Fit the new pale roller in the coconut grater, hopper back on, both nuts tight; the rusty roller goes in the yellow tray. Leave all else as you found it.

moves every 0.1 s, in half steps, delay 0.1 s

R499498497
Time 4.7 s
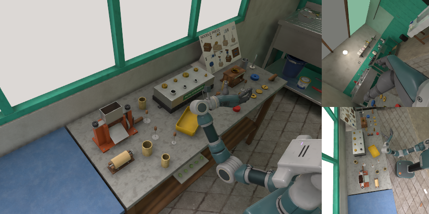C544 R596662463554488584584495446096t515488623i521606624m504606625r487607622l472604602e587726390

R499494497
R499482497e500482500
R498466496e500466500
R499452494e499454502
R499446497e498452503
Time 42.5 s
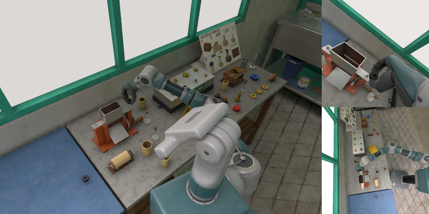C544 R467694469493599492428500569023t515527624i524565625m507565625r490540559l479540554e563666424

R597518507500524500500l500501498
R594542505498524499500i499491498m499489496r499501499l500501498
R585560504499522497500t502519495
R574572502501518498500
R569580504501516498500r500501499e563524476
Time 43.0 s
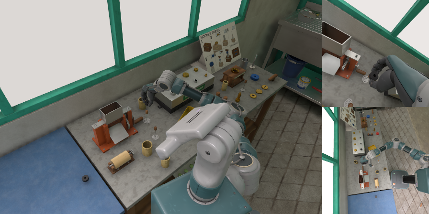C544 R489699471491599493442500581022t515527624i524565625m506564625r490541557l478541551e583671422

R564584503500516500500e556520476
R560586503500516500500
R551590502500514500500t501517495i499492497m500491496r500501499
R542590501501510498500
R526582500501506498500
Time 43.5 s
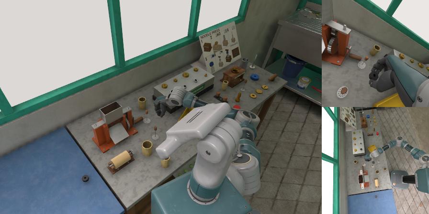C544 R506720473491599495454500589022t515527624i524565625m506564625r490542556l478541551e597677415

R513572499500504500500
R504560498
R502550497
R499536497
R499526497t500513497i499495499m500493498
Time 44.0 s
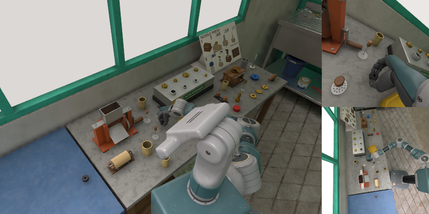C544 R511740473490599495458501591022t515527624i525564625m506564625r490543556l478541551e598684412

R499512497t500504499i499498499m500498499
R499502497500498500500t500499500i500501500m500501500
Rt500499500i500501500m500501500
Rt500499500i500502500m500502500
Rt500498500i500502500m500502500
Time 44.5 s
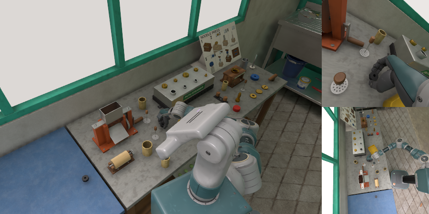C544 R511744473490599495457501590026t515525625i524566625m506566625r490543556l478541551e597685412

Rt500495500i500506500m500507500r500499501l500499501
Rt500493500i500508501m500509500r500499502l501497503
Rt500495500m500507500r500499505l501498505
Ri499504500r500499504
Rr500499507l500500503
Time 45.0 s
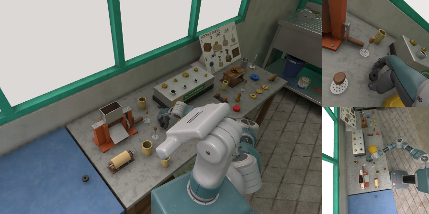C544 R511744473490599495457501590039t515520625i524573626m506574626r490542557l478539553e597685412

R499494497
R499476497r500499505l500500502
R498454499r500500502
R498440499l500500502e505472510
R498432496
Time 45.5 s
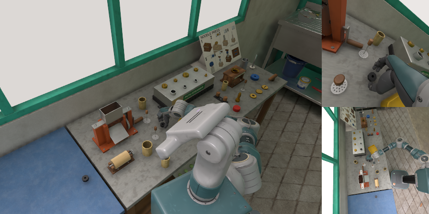C544 R511741473490599495457501590042t515518625i524575625m506575626r490540565l478539557e598683412

R496418495499500502500l501500502
R492404495498498503500
R481398493497496505500
R469398490496496507500
R450408485494494510500
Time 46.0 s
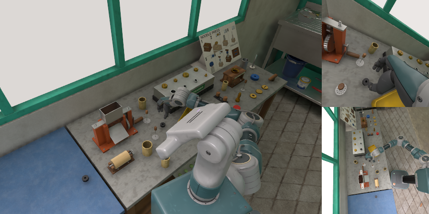C544 R509718473488599494456501590042t515518625i524575625m506575626r490540566l479539560e599676415

R435420480490492515500
R421436476486490517500e454488520
R412446475485490519500
R407454474486490522500
R406458473485490524500
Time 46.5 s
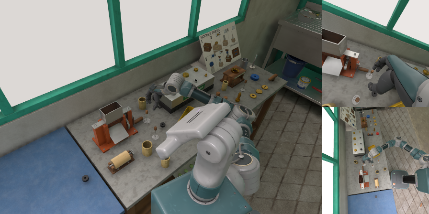C544 R492699468477596483450503586042t515518625i524575625m506575626r490540566l479539560e589672420

R407460471485488524500
R406462473488488523500
R404462472488490523500
R406464473486490522500
R410470474486490522500e435502501
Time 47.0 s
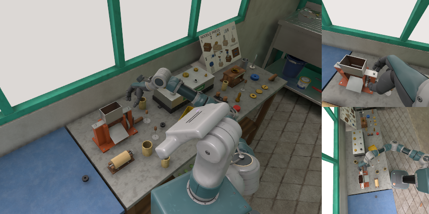C544 R467689461461586469441502581042t515518625i524575625m506575626r490540566l479539560e572673423

R421478476487490520500e442504498
R435488480489492517500e453506496
R449496484492496512500
R469504490497498508500
R484506492500498504500
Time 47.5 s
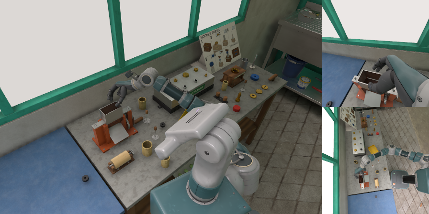C544 R448684456451576456435501576042t515518625i524575625m506575626r490540566l479539560e558674422

hold
R498500496
hold
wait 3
Rt500496500i500505501m500502500r500499502
Rt500487501i499516502m500511501r499499516l501498506
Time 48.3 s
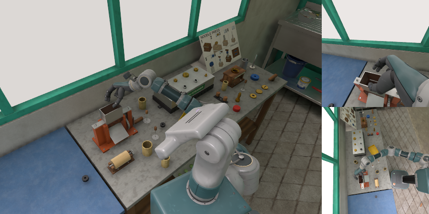C544 R446685455450574456434500575042t515518625i524575625m506575626r490540566l479539560e557675422

Rt500477500i498523500m499521501r498512541l500502528
Rt500475498i498521498m498526499r496545553l496527546
Rt500482497i498515497m498521498r498567538l492561537
Rt500490498m499512499r499550515l493558516
Rr501526500l497536498
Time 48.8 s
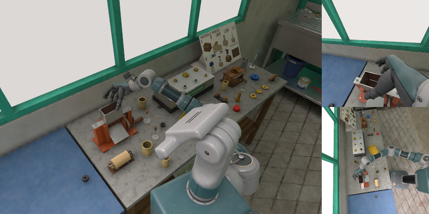C544 R446685455450574456434500575096t515490623i521603625m504604625r487590624l474578610e557675422

Ri500501500m500501500r500509498l500513495
Rr500506499
R499502494t500503501i500492501m500496500r500499499l500501500
R497508493t500509501i500488501m500491500r500491500l500495503
R495516492500502500500t500511501i500488500m500488500r500489500
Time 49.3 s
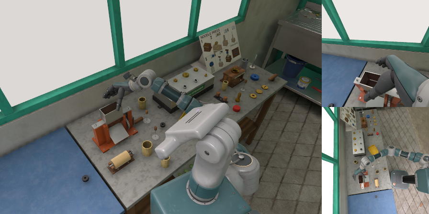C544 R446685455450574456434500575096t515488623i521604625m504606625r487606622l472601604e557675422

R494520491t500511501m500488500r500489500l500493503
R495520490t500507500i500494500m500495500r500496500l500497501
R495520492t500505500m500495500r500496500l500498501
R495520492t500505500m500496500r500496500l500497501
R495522492t500505500i500497500m500498500
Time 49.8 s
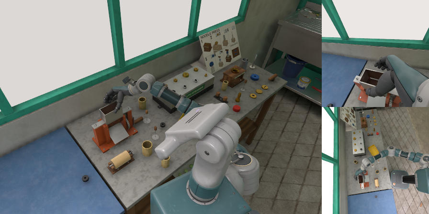C544 R445690454450574456435500576072t515503624i521589625m504591625r488592622l472594607e557678421

R495522492t501512500i500492500m500496500r500492500l500492502
R494520494t500504500i500494500m500495500r500496500l500493501
R496518495t500504500i500495500r500495500l500493500
Rt500503500i500495500m500495500r500495500l500496500
R498504496500498500500i500495500m500495500l500496500
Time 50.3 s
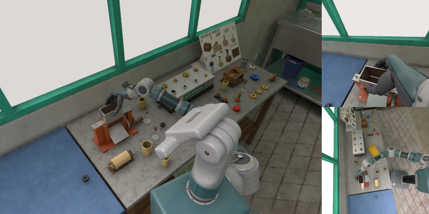C544 R444696453450574456435500576057t515511624i521581625m504585625r488584622l472583609e556681420

Rt500504500i500495500m500495500r500495500l500494500
Rt500499500i500501500m500495500r500495500l500495500
Rm500495500r500495500l500495500
Rm500495500r500495500l501500500
Rt500506500i500497500m500499500r500499500l501500500
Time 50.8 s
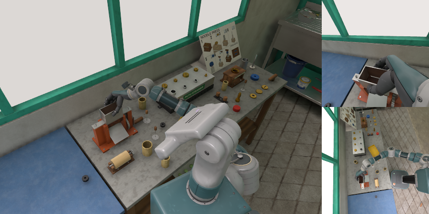C544 R443696453450574456434500575053t515511625i521580625m504578625r488577622l472577609e556681420

Rt501519498i500491499m500498499r500498499l500499500
Rt502529494i500486498m500495498r500496499
Rt502530494i500486498m500492498
R501496498t502530493i500484497m500490498l500498500
R499482497
R500464496
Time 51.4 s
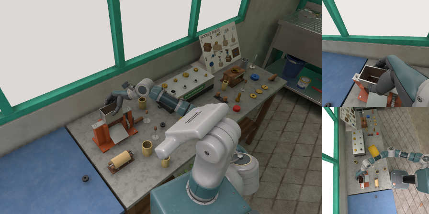C544 R443696453450574455434500575048t516514624i521578625m504578625r487578622l473577609e556681420

R503446488
R511446479500498500500
R526468455500496500500
R539498435500494500500
R553520417500492500500e569526492
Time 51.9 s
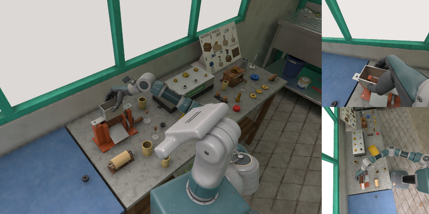C544 R446686448450574455433500574048t516514624i521577625m504578625r487577622l473577609e559678421

R556528408500490500500e574526488
R559530404500490500500t500530493l501498500e575526483
R559532404500490500500e572526480
R559530404498490499500e572522477
R560532403498490499500e570518476
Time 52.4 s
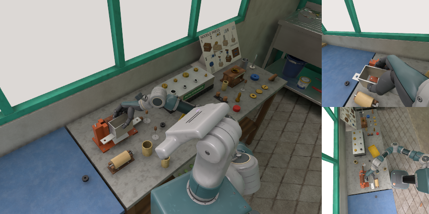C544 R461693426454574452428500569048t516514625i521577625m504577625r487577622l473576609e578685418

R559532404500490500500
R556538405501490498500
R554546408501490498500t499530493r501495499
R548558414498488499500
R540576426498488499500
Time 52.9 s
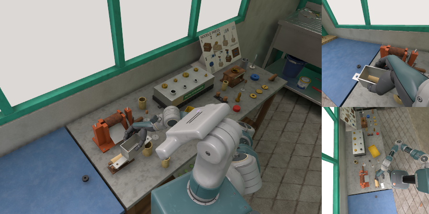C544 R476703402458575448422500563048t516514625i521577625m504577625r487577622l473576609e595689410

R529588440500490500500
R516590456500492500500
R509582470500492500500
R505570482
R502556489
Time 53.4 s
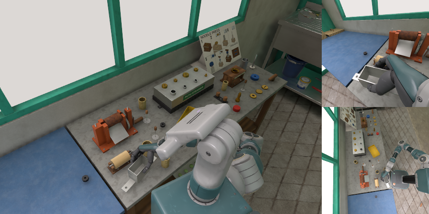C544 R483723389462574444417500556048t516514625i521577625m504577625r488577622l473576609e604696402

R500542493
R500532496t499521496i499489498m500493498r500497500l501499500
R499518497501498498500t499506500i500497500m500498500r500499500l500499500
Rt500499500i500501500m500501500r500501500l500501500
Rt500499500i500502500m500502500r500502500l500502500
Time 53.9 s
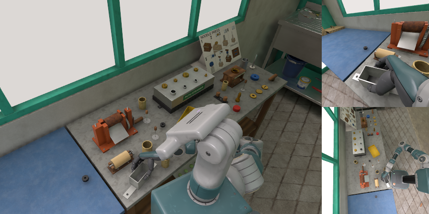C544 R483733387463574444416500555049t516513625i521577625m504577625r488577622l473576609e604699399

Rt500499500i500503500m500503500r500503500l500503500
Rt500499500i500503500m500503500r500503500l500503500
Rt499495499i500506500m500506500r500506500l500508500
Rt499491499i500511500m500511500r500511500l500512499
Rt499492500i500508500m500509500
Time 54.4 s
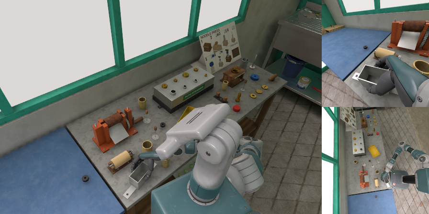C544 R483734387464574444416501555057t516510625i521582625m504582625r488581622l473581609e604699399

Rt499496500l500504500
Ri500501500m500501500
R498494499l499501500
R501476503
R502458508t500502500i500499500r500498500l499500500
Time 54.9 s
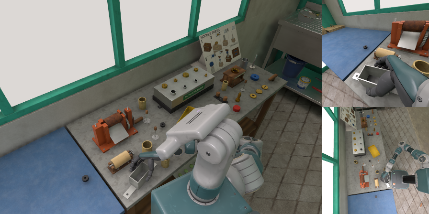C544 R483734387464574444416501555072t515503624i521590625m504590625r488591622l473591609e604699399

R498448518503502502500t500507501i500496501m500498500e503472518
R491450525508504503500t500502500i500499500m500499500
R476458542516508505500i500499500m500498500
R465466556522512507500m500499500
R455472566528514508500t500499500
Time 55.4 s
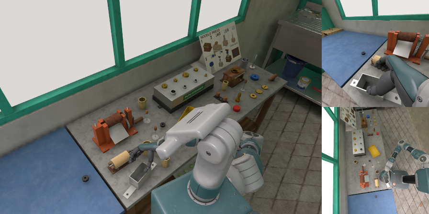C544 R481723394461577449418496557067t515506624i521588626m504589625r488589622l472591609e603695403

R453472570531516510500
R452472571533516512500
R452472571533518512500
R452472571533518512500
R450474570530518512500
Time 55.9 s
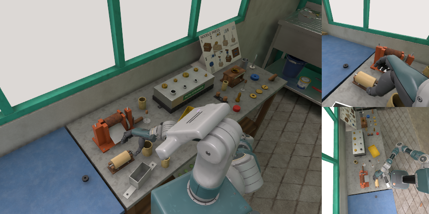C544 R469716413449582476427473563068t515505624i521588625m504588625r488589622l472591609e593699405

R450474570531516510500
R450474570533516512500
R452474571533518512500
R453476570531518510500
R455478564530516509500e445518493
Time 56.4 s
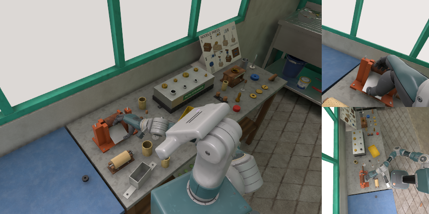C544 R456709433439579507441449562068t515505624i521588625m504588625r488589622l472591609e580705404

R459480557527514510500
R467484545521510508500
R476488534516508505500
R483490523511506505500
R490494512508504503500
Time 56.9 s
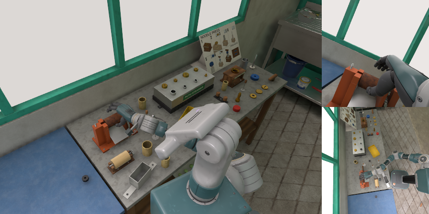C544 R447704448436571529451433556068t515505624i521588625m504588625r488589622l472591609e568709402

hold
hold
hold
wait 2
R495516497t500501500r500498500l500498500
R489532498500502500500t501509500i500496500m500498500
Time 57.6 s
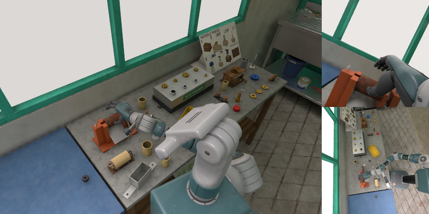C544 R446704450435569532453430554068t515505624i521588625m504588625r488589622l472591609e566710401

R487542499t500502500i500498500
R487538499t500507500i500496500m500497500r500495500l500496500
R489536502
R490530501t501508500i500497500m500497500r500494500l500495500
R494518501501498498500t501509500i500496500m500497500r500496500l500496500
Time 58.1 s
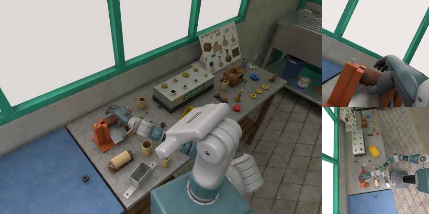C544 R443713451436569533453431555060t515510624i521584625m504586625r488584622l472585609e563714397

Rt501509500i500495500m500496500r500496500l500496500
Rt500509499i500494499m500495499r500496500l500496500
Rt500511498i500494499m500495499r500496500l500496500
Rt500512498i500493499m500495499r500496500l500496500
Rt501514498i500493500m500495500r500496500l500496500
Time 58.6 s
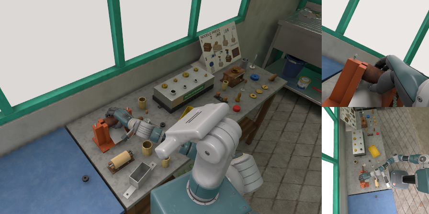C544 R442715451436570532452431554047t515517624i521579625m504579625r488578622l472579609e562714397

Rt501515498i500492500r500498499l500498500
Rt501517497i500491499m500496500r500498499
Rt500519497l501498500
Rt500520496i500491498
Rt501521496i500490499
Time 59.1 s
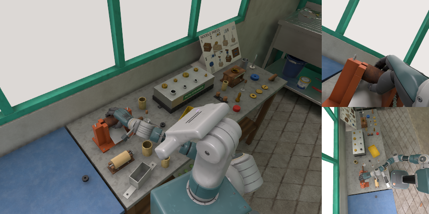C544 R442715451436569532452431554045t516517624i521577625m504576625r488576621l472577609e562714397

Rt501522495m500496499
R499496497t501523495i500489499
R499484497t501524495i500488498r500498500
R499468497t501525494m500495499l500498500
R499450497
R502442497t501527493i499487497r500497500e504472531
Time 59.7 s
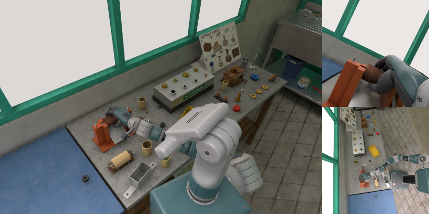C544 R442712451436570532452431554044t516517624i521577625m504576625r487576621l472577609e562713398

R512438500498500499500t501528493i499486498m500494499
R527440506497500498500t501529492i500485497l500498500
R552444512494500494500
R573450516491500492500t501531491i500483497m501493498r501496499l501497500
R589454521489498491500
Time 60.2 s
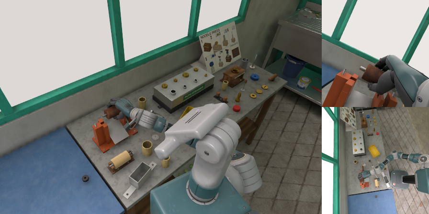C544 R446700452436571531452432556044t516518624i521577625m504576625r487576622l472576609e568705406

R596462524488498490500t500533491i500482497m501492498
R603476525489498488500t500534490e596432521
R603494525489500488500t500535489i500481496m500492498e597438507
R603510525488500490500t500536488e595442496
R601524524488500490500t500537488i499480496
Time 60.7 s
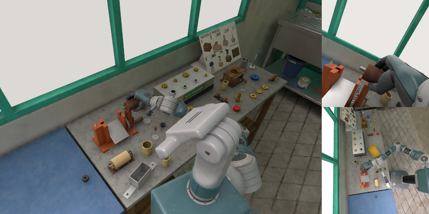C544 R473692459444580523445444562044t517518624i521577625m504576625r488575621l472576609e590690412

R598532525488498490500t501538487m500491497r500496499
R596540524489498488500
R595542525489500488500
R595542522488500490500t500538487i500479495
R596542524488500490500
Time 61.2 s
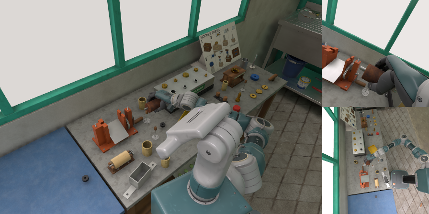C544 R498701466451586513440456567043t517518624i520577625m503576625r488575621l472576609e611678407

R596542524488498490500
R595542522489498491500
R595542522489500491500
R595542522489500488500
R594542524489500488500
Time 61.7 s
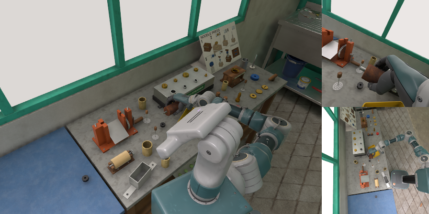C544 R521711471458591505437467570043t516518624i520577625m503576625r488575621l472576609e622670401

R587538520489498491500
R579536517491498492500
R564526515493500493500
R550522511494500494500
R532512506496500495500t499538486r500496500
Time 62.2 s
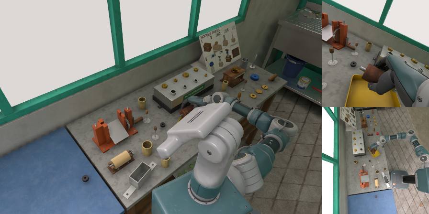C544 R545723478466594495434480572043t516518624i520577625m503576625r488575621l472576609e626669398

R518506502
R507500500
hold
hold
hold
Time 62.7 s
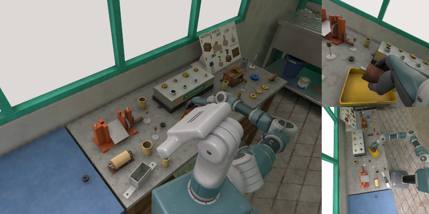C544 R550725479468594493434483573043t515518624i520577625m503576625r487575622l472576609e626670398

R498522499
R500546500500502500500e488518507
R498562499e486522508
R500554500500502500500
R499546497
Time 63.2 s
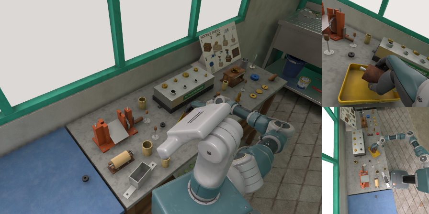C544 R550735479468594493434483573043t515518624i520577625m503576625r487575622l472576609e624672398

R500538496t499529492i500484497m501493498l500498500
R498520496t499510498i500495499m500497499r500499500l500499500
R499506497500498500500t500499500i500501500m500501500r500501500l500501500
R499500497t500499500i500501500r500502500l500502500
Rt500499500i500502500m500502500r500503500l500503500
